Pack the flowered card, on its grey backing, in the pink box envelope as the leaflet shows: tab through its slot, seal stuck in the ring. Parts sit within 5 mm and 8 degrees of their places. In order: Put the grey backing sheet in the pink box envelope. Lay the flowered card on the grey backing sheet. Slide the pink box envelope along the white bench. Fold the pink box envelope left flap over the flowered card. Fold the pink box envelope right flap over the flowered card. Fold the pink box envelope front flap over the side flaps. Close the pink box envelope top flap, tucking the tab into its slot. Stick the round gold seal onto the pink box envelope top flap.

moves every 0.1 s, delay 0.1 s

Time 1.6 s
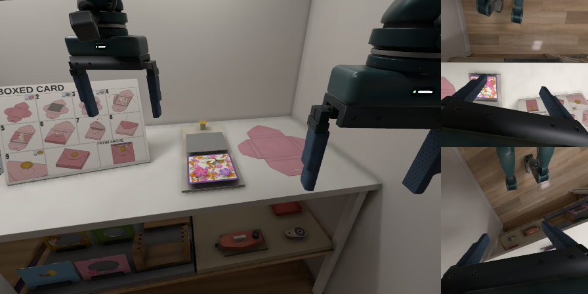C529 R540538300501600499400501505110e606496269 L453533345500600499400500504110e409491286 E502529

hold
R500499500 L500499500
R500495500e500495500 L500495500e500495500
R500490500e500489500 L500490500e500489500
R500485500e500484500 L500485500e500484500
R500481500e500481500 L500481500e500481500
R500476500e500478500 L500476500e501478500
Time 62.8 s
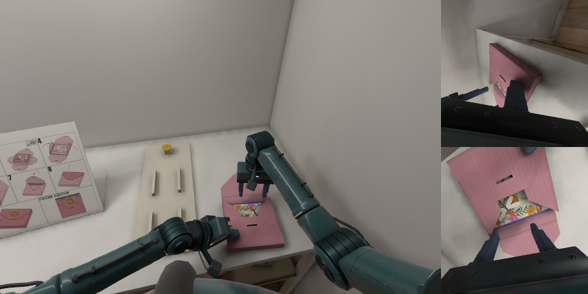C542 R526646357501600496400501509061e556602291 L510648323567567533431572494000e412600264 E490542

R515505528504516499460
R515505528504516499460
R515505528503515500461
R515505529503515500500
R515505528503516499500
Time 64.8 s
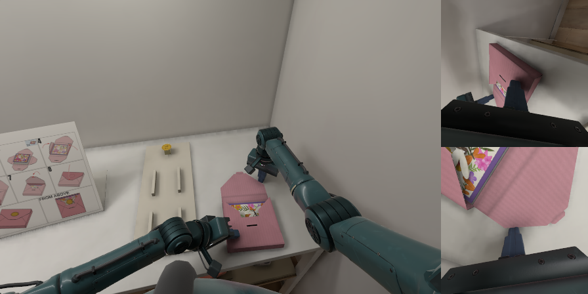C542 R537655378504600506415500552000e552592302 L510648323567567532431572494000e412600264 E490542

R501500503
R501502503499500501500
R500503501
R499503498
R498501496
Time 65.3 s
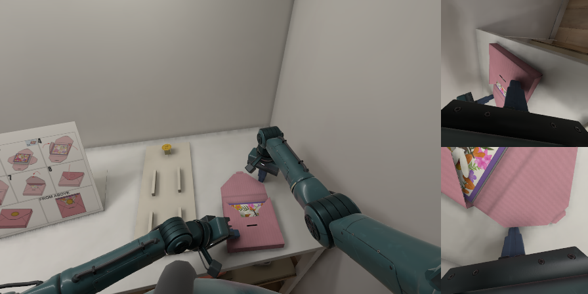C542 R538655378503600504415500553000e552591303 L510648323567567533431572494000e412600264 E490542

R498498497
R498496497
R499494497
R499492496498499501500
R499492496
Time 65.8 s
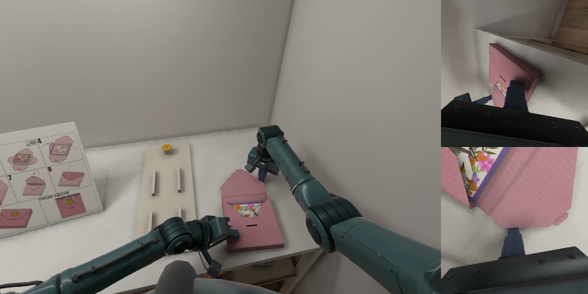C542 R537653378503600505415500552000e553592302 L510648323567567532431572494000e412600264 E490542

R499491496498498501500
R499491495498498501500
R499490495497497501500
R500489494497496501500
R500488493498496501500
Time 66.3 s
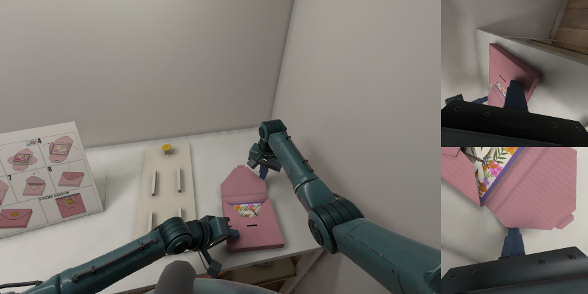C542 R537647376501600502413500549000e554592302 L510648323567567532431572494000e412600264 E490542

R501488492498496501500
R502489493498496501500
R504495503499497500500
R505503515500497500500
R500509523502494499500
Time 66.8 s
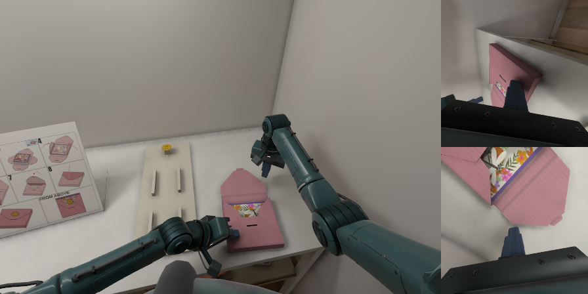C542 R539642375500600501410500544000e556593301 L510648323567567533431572494000e412600264 E490542

R492511525505490499500
R485511525508487499500
R483510523509486499500
R481510522510485498500
R480509520510485498500
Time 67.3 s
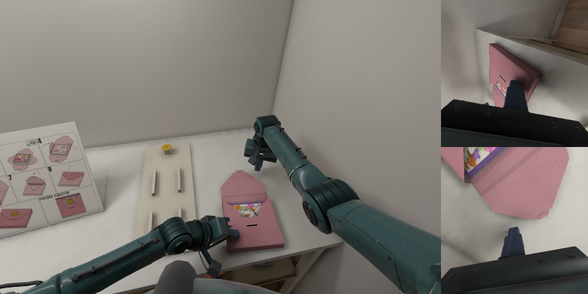C542 R533648387501599511403498524000e551585308 L510648323567567532431572494000e412600264 E490542

R478506515509485498500
R476503511509486499500
R474502507509486499500
R475501504508486499500
R482500502505490499500
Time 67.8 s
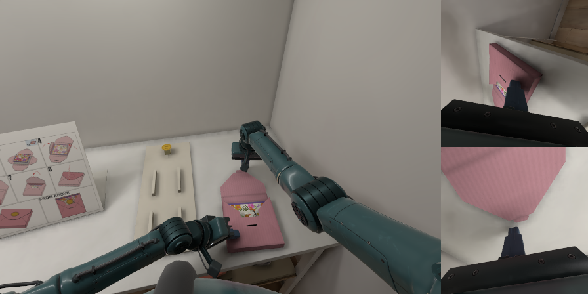C542 R520650393498596527400499497000e546584308 L510648323567567532431572494000e412600264 E490542

R493501501502496499500
R498501501501499500500
hold
hold
hold
R500504497 L499509498
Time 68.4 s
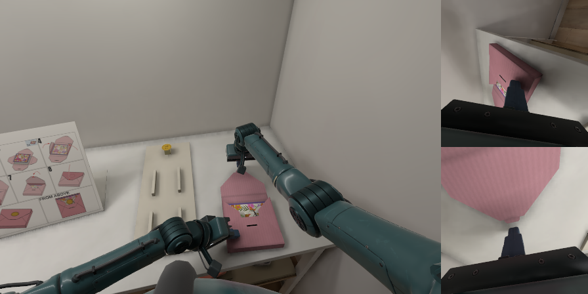C542 R517650393497595531400500491000e544586307 L510648323567567532431572494000e412600264 E490542

R499508494500499500500 L498509498
R499506493 L498510498
R500501494
R501499494
R501501493
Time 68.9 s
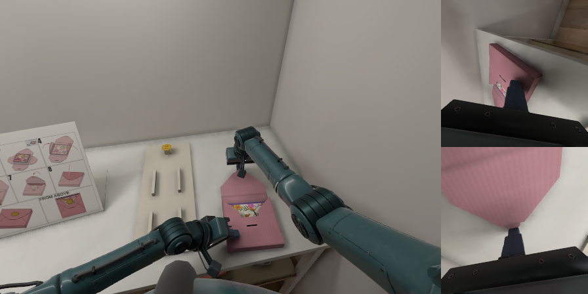C542 R517651391497595531401500490000e546589305 L510648323567567533431572494000e412600264 E490542

R501505491 L498509498
R500508491
R500507494
R500505495
R501504496
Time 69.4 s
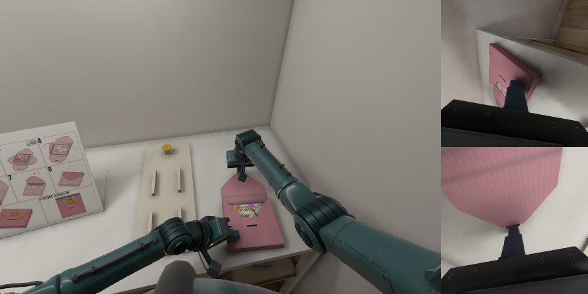C542 R517653388497595531401500490000e547592302 L510648323567567533431572494000e412600264 E490542

R500503500
R499502509
R498501516
R498500513
R499500507
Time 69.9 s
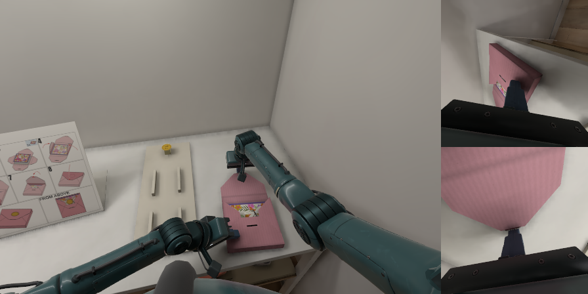C542 R517654390497595531401500490000e545590304 L510648323567567533431572494000e412600264 E490542

hold
hold
hold
hold
hold
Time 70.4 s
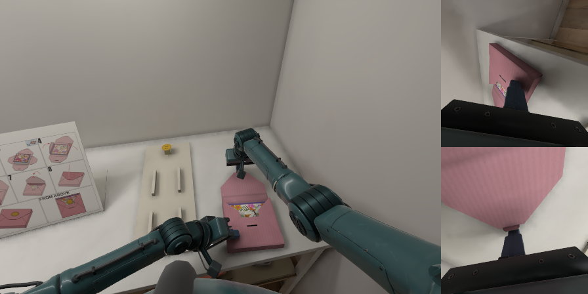C542 R517654391497595531401500490000e544588306 L510648323567567533431572494000e412600264 E490542

hold
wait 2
R502501496
R503500492
R503496493500501500500
R502490495
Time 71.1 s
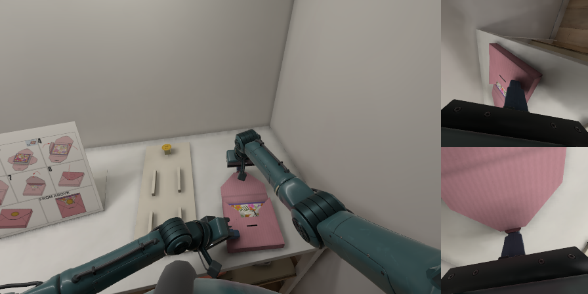C542 R517653389497595531401500490000e546590304 L510648323567567533431572494000e412600264 E490542

R501488496
R500487495
R501483492
R501477489499500500500
R502474484497500500500
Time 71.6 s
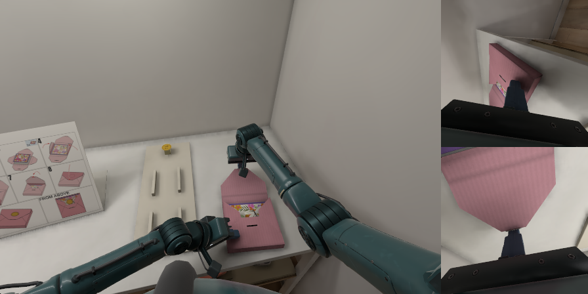C542 R518644387497595532400500491000e549593301 L510648322567567532431572494000e412600264 E490542

R502473479495500500500
R502474474493499500500
R503477470492498500500
R503483467490498500500
R503491464488497501500
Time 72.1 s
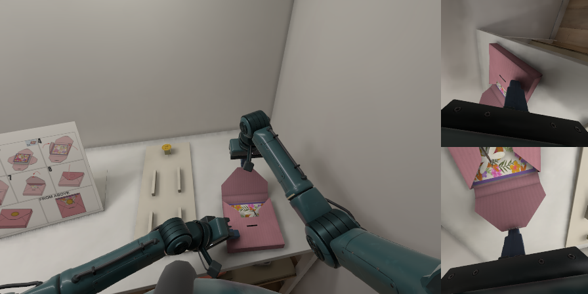C542 R519631374496597522401499489000e553596298 L510648323567567533431572494000e412600264 E490542

R504504462488494503500
R506515463490493505500
R507521469494493506500 L498508498
R507525474497493505500 L499507499
R505520477500493505500
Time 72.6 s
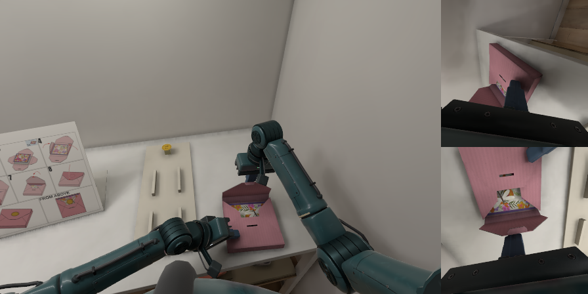C542 R521635356488599506403489480000e558603289 L510648323567567533431572494000e412600264 E490542

R504515477502493505500 L499506499
R503512483502495503500
R501511490
R500511493500499500500
R501510494
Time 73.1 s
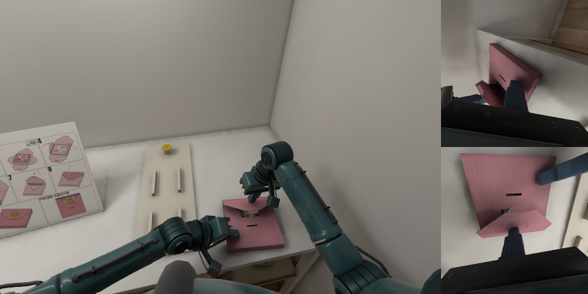C542 R523642347482598507405485471000e563608278 L510648323567567532431572494000e412600264 E490542

R501507496499499500500
R500504498
hold
R500501500500500500500
hold
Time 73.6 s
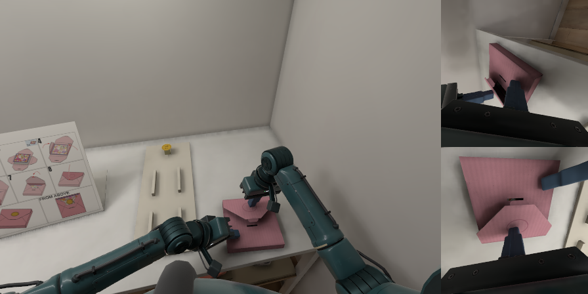C542 R523644345482598507406485470000e564609276 L510648323567567532431572494000e412600264 E490542

hold
R500502502
R500504503
R500505504
R499506504
hold
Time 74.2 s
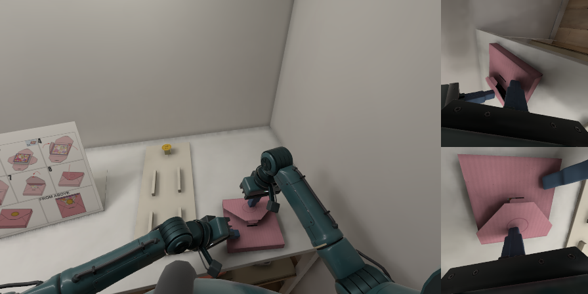C542 R523645346482598507406485470000e564609277 L510648323567567532431572494000e412600264 E490542

R500502502
hold
hold
hold
R500502502
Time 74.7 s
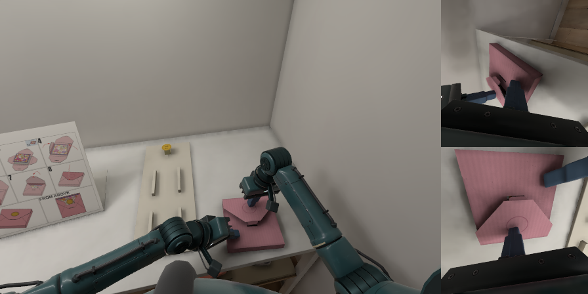C542 R523646347482598507406485470000e564609277 L510648323567567532431572494000e412600264 E490542

hold
R500501503
R500501503
hold
hold
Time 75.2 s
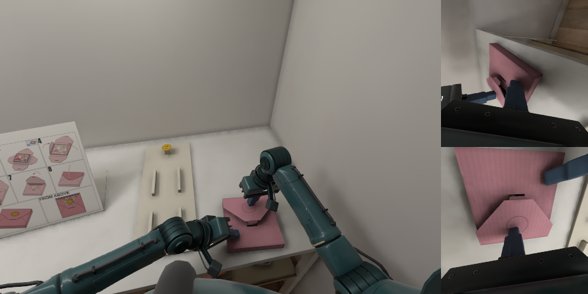C542 R523646348482598507406485470000e563608278 L510648323567567532431572494000e412600264 E490542

R500501501
hold
hold
R500502500
R500504499
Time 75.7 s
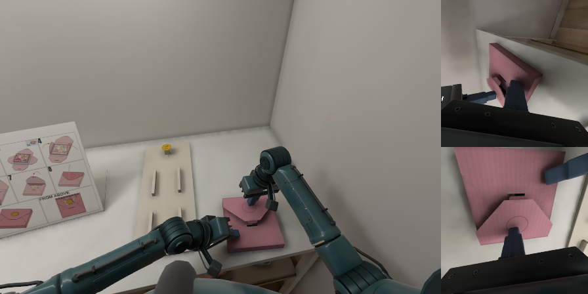C542 R523646348482598507406485470000e563608278 L510648323567567532431572494000e412600264 E490542

R500505499
R500504499
R500503498
R500503498
R500502498
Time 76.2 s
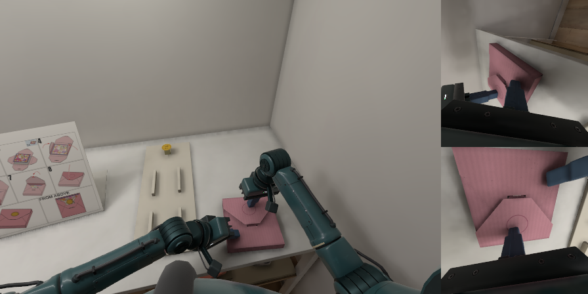C542 R523648347482598507406485470000e563609277 L510648323567567532431572494000e412600264 E490542

R500502499
R500504499
R500505500
R500505500
hold
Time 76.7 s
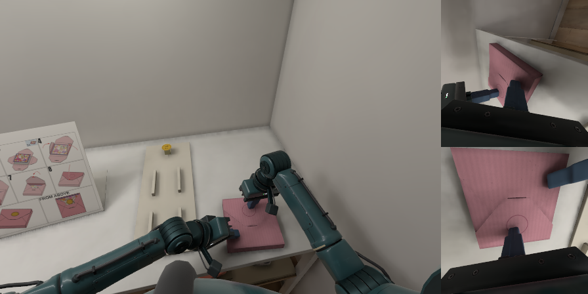C542 R523648346482598507406485470000e564609276 L510648323567567533431572494000e412600264 E490542

hold
R500493500 L499495499
R500481500499500501500 L498483501500500501529
R497472500498502505500 L489473510502498500500
R493472498496504510500 L477472519503496501500
R489474497494506513500 L467475528503494503500
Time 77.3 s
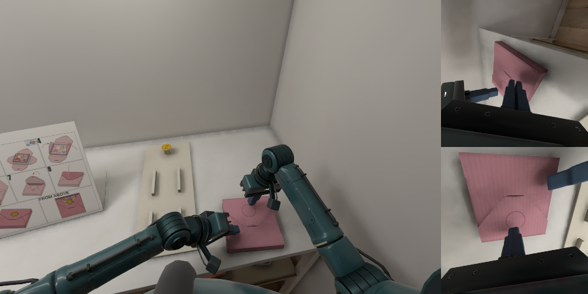C542 R522642346479598506406482472000e563608277 L508642324566567534430571494008e410599264 E490542

R488476498493507515500e494499503 L462477532504493503500e480483507
R487476497493507516500e498498504 L458478534505493504500
R488476497493507516500e503498504 L457480535505492504500
R488476497493507516500e505497504 L457483535505492504500
R489478498493507515500e505498503 L456486536505492504500
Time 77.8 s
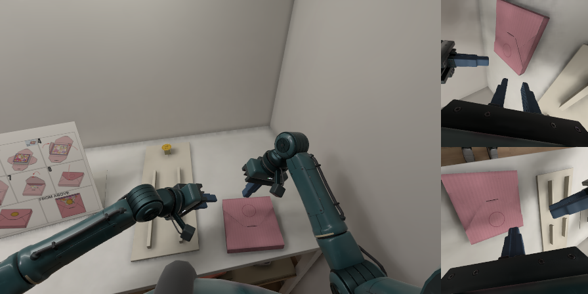C542 R516629344455589499412455486000e562608279 L488630340557568547427568490029e400590267 E490542

R493486499495504509500e503499502 L455488537505492504500
R497495500 L455489536505492504500
R499500500500500501500 L454489537505492504500
L455490536505492504500
L454489537505492504500
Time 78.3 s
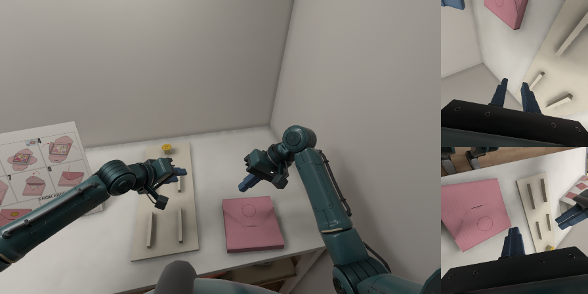C542 R513622344442582496418442495000e563607280 L464623359544567560424563486029e394583268 E490542

R500500500 L455489536505492504500
L455488536506492504500
L455489536505492504500e499488510
L455489536505492504500e501487512
L458489534505492504500
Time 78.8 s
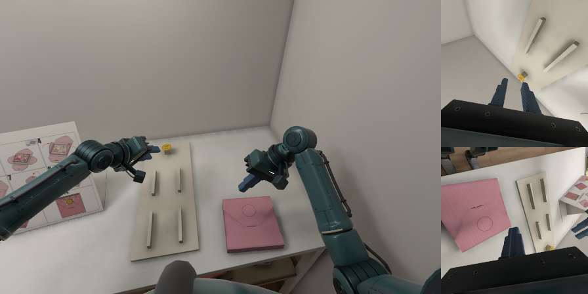C542 R513622344442581497419442495000e563607280 L441617378530563571422560480029e392578272 E490542

L473494521503495503500
hold
hold
hold
hold
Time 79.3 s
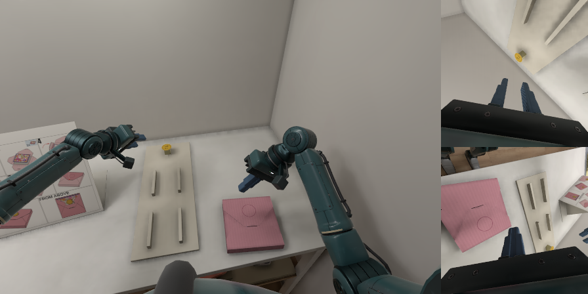C542 R513623344442581497419442495000e563607280 L429615388523561576421557477029e393575276 E490542

hold
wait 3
B500500495
B500501481
R500499500 B501501465
B502501458
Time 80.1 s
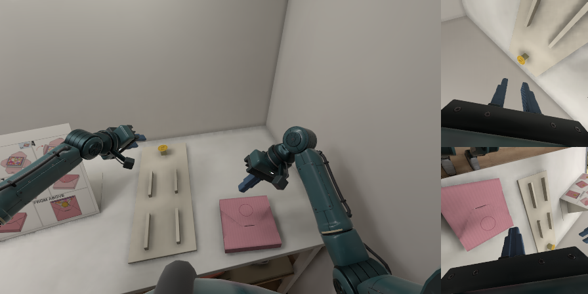C542 R513623344442582497419442495000e563607280 L429615388523561576421557477029e393575274 E490542

R500500500 B502501465
B501501483
hold
hold
hold
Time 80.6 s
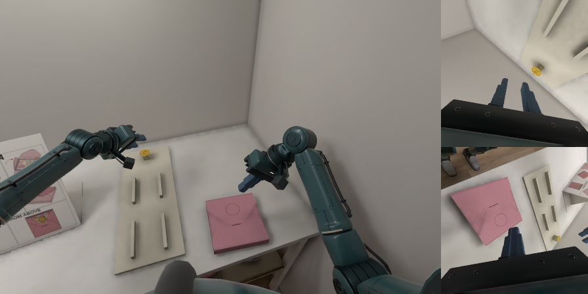C542 R513622344442581497419442495000e563607280 L429615388522561576421557477029e394575276 E490542

hold
hold
R500504500e500504500 L500504500e500504500
R500512500e500512500 L500512500e500512500
R500520500e500519500 L500520500e500520500
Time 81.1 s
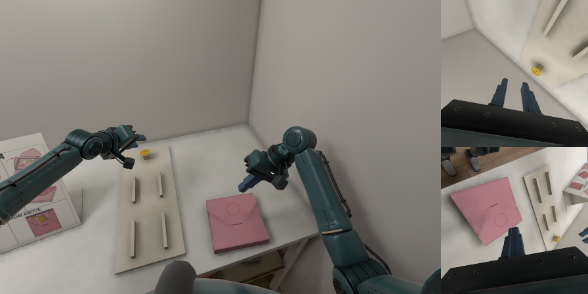C542 R513623344442581497419442495000e563607280 L429615388523561576421557477029e394575276 E490542

R500526500e500523499 L500526500e501523500
R500527500e500523498 L500527500e501524500
R500525500e500522499 L500525500e501523500
R500521500e500521500 L500521500e500522500
R500520500e500521500 L500520500e500521500
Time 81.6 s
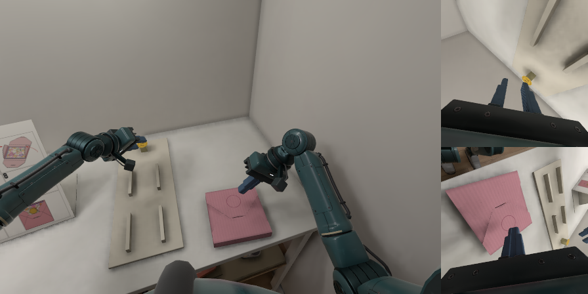C542 R513624344442581497419442495000e563607279 L429617388523561576421557477029e394575275 E490542

R500520500e500521500 L500520500e500521500
R500519500e500521501 L500519501e500520500
R500516500e500521502 L500516500e498519501
R500508500e500514502 L500508500e498512500
hold
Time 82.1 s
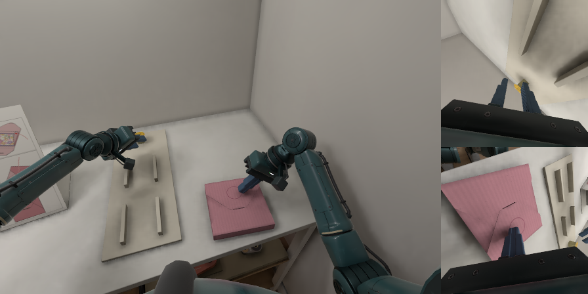C542 R513623344442581497419442495000e563607279 L429615388523561576421557477029e394574275 E490542

hold
hold
L500502500
L499501501
R505499502e508498502 L490499509
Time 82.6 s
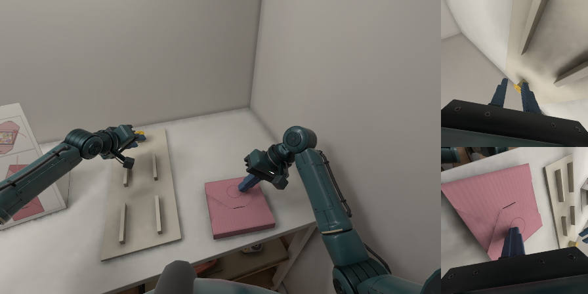C542 R513622344442581497419442495000e563607280 L429615388523561576421557477029e393575276 E490542

R511498504e518495505 L479496520
R516497506e524492506 L472494526
R516496506e523491506 L471494527
R511496505e519492505 L478495520
R505498502e513495503 L490498509
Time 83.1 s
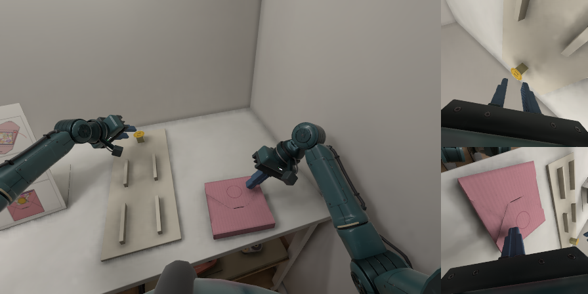C542 R519621346442582497419442495000e571605282 L417613399523561576421558477029e398571282 E490542

R502500500e507498501
hold
hold
L500506506
L500512511501500500500
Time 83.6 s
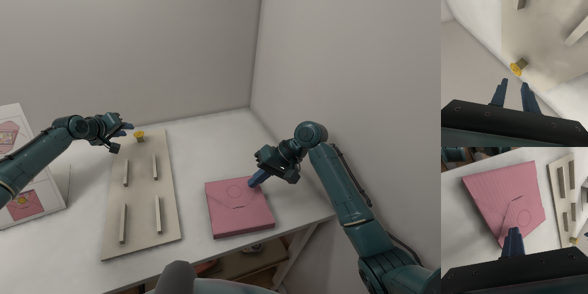C542 R520621346442582497419442495000e575603283 L416612400523561576421557477029e399570284 E490542

L501514514
L501513513
L504509509
L505506505
L504503502
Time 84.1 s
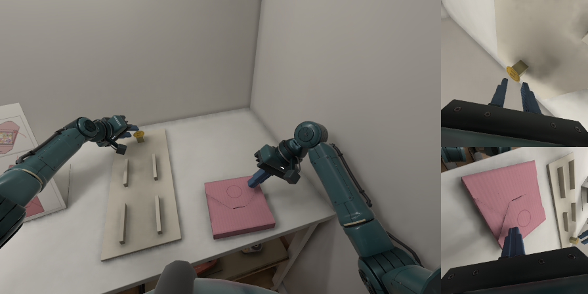C542 R520621346442582497419442495000e575603283 L417618406523561576421558478029e410569291 E490542

L502501501500500500471
L500500500
L499498500
hold
hold
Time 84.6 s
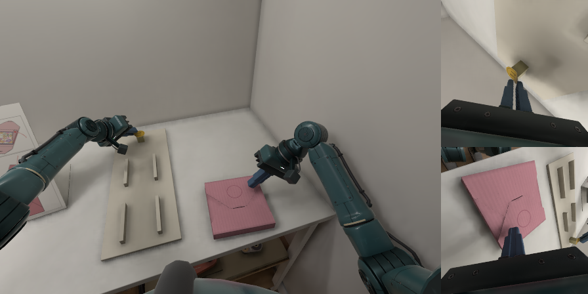C542 R520621346442582497419442495000e575603283 L417618406523560576421558478002e411569291 E490542

hold
L502498500
L503494500
L504489501
L504487501
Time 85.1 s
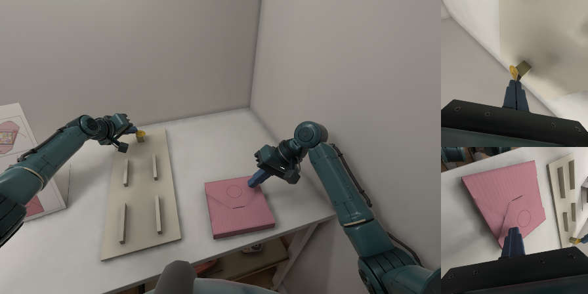C542 R520621346442581497419442495000e575603282 L418616406523561576421558478000e410569291 E490542

L506485499
L509483494
L521487484
L536494474
L545499468500501499500
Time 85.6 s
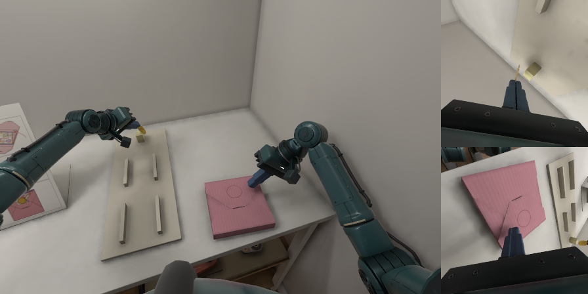C542 R520621346442581497419442495000e575603283 L425609402523561576421557478000e404568288 E490542

L546499468500502499500
L546501467500502499500e493512487
L548501467e498513489
L547501467500501499500
L548500467500502498500
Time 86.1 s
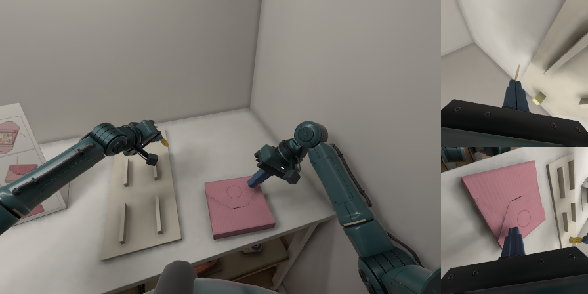C542 R520621346442581497419442495000e575603283 L450609385525560576421558480000e398575280 E490542

L547500467
L547501467500501499500
L546503468500501499500
L546505468500502499500e517515498
L545507469e518515499
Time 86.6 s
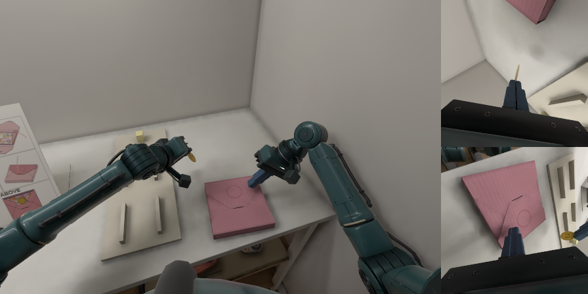C542 R520621346442581497419442495000e575603283 L474610368528559576422560482000e403585276 E490542

L543508470
L543508469500501499500
L544507469500502499500
L544508469
L542508471500501499500e527513496
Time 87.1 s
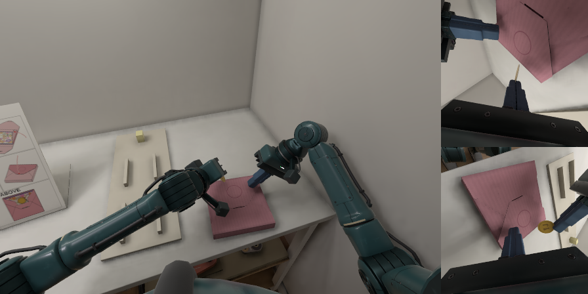C542 R520621346442582497419442495000e575603283 L497613351530559575422561484000e415593274 E490542

L527505481
L512502492
hold
hold
hold
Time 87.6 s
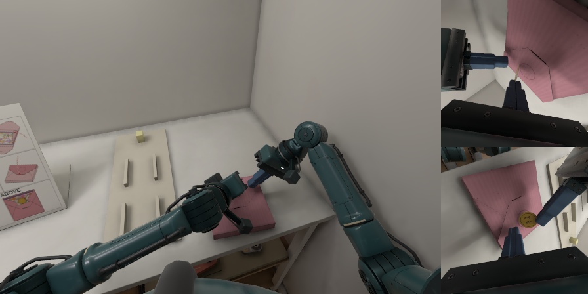C542 R520621346442581497419442495000e575603282 L507615345531558575423562484000e423597273 E490542

hold
hold
L499500501
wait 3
L498504501500501500500
L495509502500502500500
L493512501
